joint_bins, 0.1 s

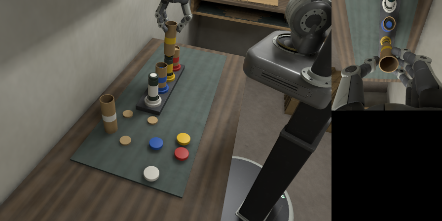R joints -29 18 -21 117 -3 52 -37, 524 93 298, 4 2 -100, 90 43 5, 43, tips 0 -30 176, 30 20 176, 0 37 179, -30 21 176. Torso joints 913. Base. Camera -109 875 720, 47 -58 -67, -74 -67 5

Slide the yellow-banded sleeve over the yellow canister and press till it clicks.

128 129 129 129 129 125 128 48 128 128 128 128 128 128 128 128 128 128 128 128 128 128 128 128
